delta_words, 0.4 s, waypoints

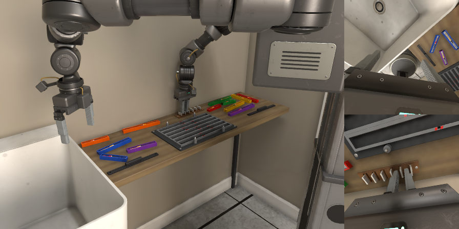R 51 576 1349, -5 100 7, -79 0 -61, 16. L -281 372 739, 0 100 0, 33 0 94, 110. Base. Camera 597, -1 41 91, 100 2 0

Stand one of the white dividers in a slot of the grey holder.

R right 0 tipaway 0 close 14 L right 0 B500500500
